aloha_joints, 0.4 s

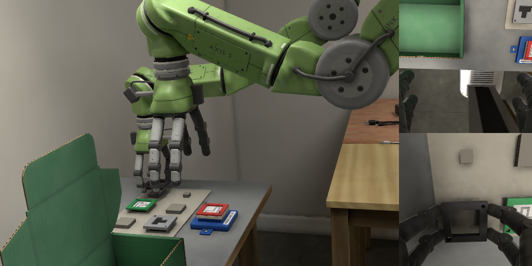R joints -3 16 33 39 147 106 60, 580 -168 37, 0 0 -100, 0 100 0, 53, tips 18 -35 146, 18 34 147, -18 34 147, -18 -35 146. L joints -5 -56 88 83 114 155 -152, 353 175 217, 0 0 -100, 0 -100 0, 126, tips 18 74 147, 18 -74 147, -18 -74 147, -18 74 147. Torso joints 820. Base. Camera 18 953 495, 35 -90 -26, -94 -33 -9
[-0.083, -0.982, 1.544, 1.456, 1.985, 2.711, -2.645, 1.00, 0.018, 0.074, 0.147, 0.018, -0.074, 0.147, -0.018, -0.074, 0.147, -0.018, 0.074, 0.147, -0.057, 0.273, 0.568, 0.687, 2.561, 1.846, 1.046, 0.42, 0.018, -0.035, 0.146, 0.018, 0.034, 0.147, -0.018, 0.034, 0.147, -0.018, -0.035, 0.146, 0.820, 0.000, 0.000, 0.000]

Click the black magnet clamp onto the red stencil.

[-0.083, -0.982, 1.544, 1.457, 1.985, 2.710, -2.644, 1.00, 0.018, 0.074, 0.147, 0.018, -0.074, 0.147, -0.018, -0.074, 0.147, -0.018, 0.074, 0.147, -0.154, -0.034, 0.800, 0.908, 2.450, 2.059, 1.033, 0.30, 0.018, -0.020, 0.143, 0.018, 0.014, 0.141, -0.018, 0.013, 0.141, -0.018, -0.013, 0.141, 0.820, 0.000, 0.000, 0.000]
